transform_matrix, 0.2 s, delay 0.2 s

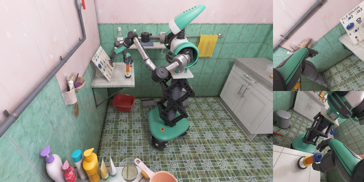R 488 -167 1010, -2 1 -100, -95 30 2, 49, tips 15 15 124, 24 79 125, 6 79 125, -10 40 66, -22 40 59. L 538 204 1195, 0 0 -100, -100 0 0, 96, tips 15 12 123, 21 -106 124, 4 -106 125, -13 -107 122, -28 -104 102. Base. Camera 435 1240 1660, -2 -81 -59, -100 2 1
right matrix: -0.304 -0.953 -0.018 0.488 -0.953 0.304 0.009 -0.167 -0.003 0.020 -1.000 1.010; gripper: 0.049; thumb: 0.015 0.015 0.124; index: 0.024 0.079 0.125; middle: 0.006 0.079 0.125; ring: -0.010 0.040 0.066; little: -0.022 0.040 0.059
left matrix: 0.000 -1.000 -0.004 0.538 -1.000 0.000 0.000 0.204 0.000 0.004 -1.000 1.195; gripper: 0.096; thumb: 0.015 0.012 0.123; index: 0.021 -0.106 0.124; middle: 0.004 -0.106 0.125; ring: -0.013 -0.107 0.122; little: -0.028 -0.104 0.102
base: 0.000 0.000 0.000

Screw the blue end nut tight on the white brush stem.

right matrix: 0.412 -0.911 -0.008 0.489 -0.911 -0.412 -0.015 -0.165 0.010 0.013 -1.000 1.011; index: 0.024 0.078 0.125; little: -0.021 0.040 0.059
left matrix: 0.000 -1.000 -0.004 0.538 -1.000 0.000 -0.001 0.203 0.001 0.004 -1.000 1.195
